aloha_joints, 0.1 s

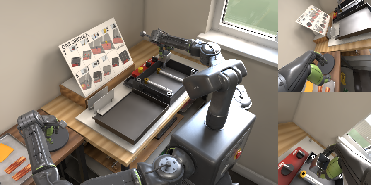R joints 102 41 -106 55 54 -92 94, 618 -504 1056, 3 -20 -98, 15 -97 20, 52, tips 15 11 125, 24 78 125, 6 77 126, -10 43 56, -22 42 51. L joints 92 63 -81 84 107 -67 -30, 542 323 1055, 2 0 -100, -66 75 -1, 36, tips 15 -22 124, 24 -72 125, 6 -73 125, -10 -40 66, -22 -39 59. Torso joints 429. Base. Camera -219 650 1929, 51 -57 -64, -73 -68 2
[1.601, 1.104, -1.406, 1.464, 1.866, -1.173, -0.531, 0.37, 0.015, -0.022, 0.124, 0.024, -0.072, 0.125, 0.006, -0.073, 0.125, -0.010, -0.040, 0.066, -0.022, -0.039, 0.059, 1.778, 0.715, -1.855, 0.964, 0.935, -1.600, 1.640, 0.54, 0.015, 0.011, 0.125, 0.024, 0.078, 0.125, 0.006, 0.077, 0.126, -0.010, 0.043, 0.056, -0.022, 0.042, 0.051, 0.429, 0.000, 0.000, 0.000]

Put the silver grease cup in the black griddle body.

[1.600, 1.102, -1.406, 1.463, 1.866, -1.172, -0.531, 0.38, 0.016, -0.022, 0.124, 0.024, -0.072, 0.125, 0.006, -0.073, 0.125, -0.010, -0.040, 0.065, -0.021, -0.039, 0.059, 1.777, 0.713, -1.856, 0.960, 0.935, -1.598, 1.638, 0.38, 0.015, 0.023, 0.124, 0.023, 0.072, 0.125, 0.006, 0.070, 0.124, -0.010, 0.044, 0.055, -0.022, 0.042, 0.051, 0.429, 0.000, -0.003, 0.083]
